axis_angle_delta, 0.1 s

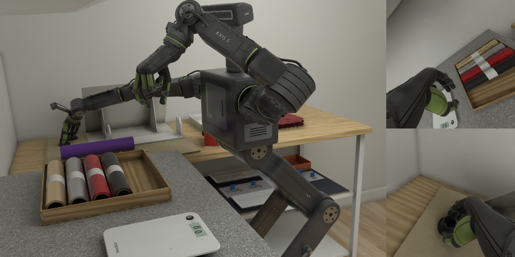R 582 -680 36, 37 -8 -93, -9 -99 4, 43, tips 15 18 124, 21 76 125, 4 76 125, -12 76 122, -28 77 109. L 402 287 375, 0 0 -100, -100 0 0, 26, tips 15 -26 124, 24 -67 125, 6 -67 125, -10 -40 66, -21 -39 60. Base. Camera 675 1234 579, -35 -89 -28, -92 38 -5

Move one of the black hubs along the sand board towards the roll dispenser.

right position: 0.0 0.0 0.0; gripper: 3.5; thumb: 0.0 0.3 0.0; index: 0.0 -0.5 0.0; middle: 0.0 -0.5 0.0; ring: 0.0 -0.5 0.0; little: 0.0 -0.6 0.0
left rotation: -0.53 -0.85 -0.08 0.1; gripper: 2.6; thumb: 0.0 0.0 0.0; index: 0.0 0.1 0.0; ring: 0.0 0.0 -0.1; little: 0.0 0.0 0.0
base: 0.0 0.0 0.0
